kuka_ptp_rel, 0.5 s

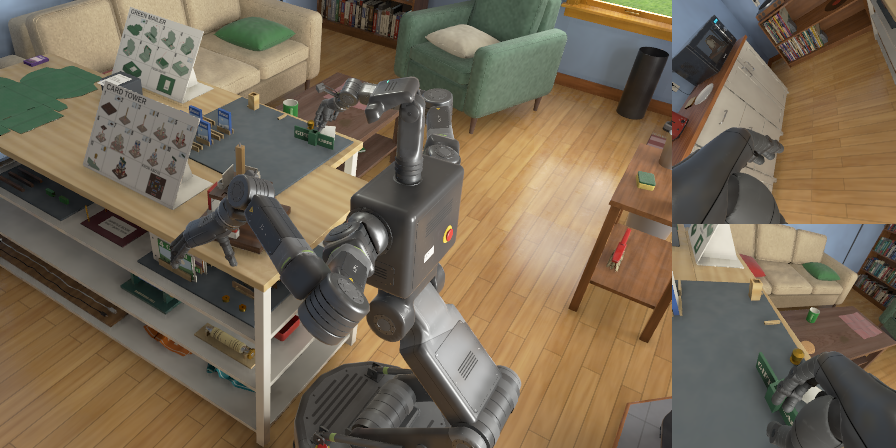R joints 104 65 -106 74 71 -48 70, 621 -504 116, 23 25 -94, 72 -69 -1, 16, tips 15 31 124, 24 62 125, 6 63 125, -10 40 66, -22 38 59. L joints 61 124 -26 135 98 -77 56, 276 428 293, 0 0 -100, -86 -51 0, 96, tips 15 12 123, 21 -106 124, 4 -106 125, -13 -107 122, -28 -104 102. Torso joints 235. Base. Camera -480 1151 1183, 41 -68 -60, -83 -56 7

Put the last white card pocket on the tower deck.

R: PTP_REL {A1 -5.57, A2 -5.28, A3 2.53, A4 -19.93, A5 3.50, A6 1.40, A7 -3.64}
R: GRIP(16.7)
